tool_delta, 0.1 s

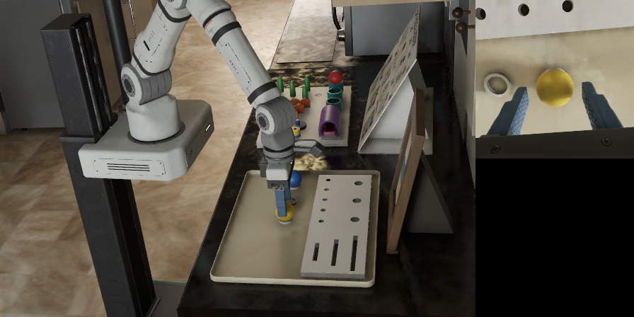R 5 888 1392, 0 100 0, -19 0 -98, 58. Base. Camera 939, -5 48 88, 99 11 0

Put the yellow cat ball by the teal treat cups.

R500500516500500500500
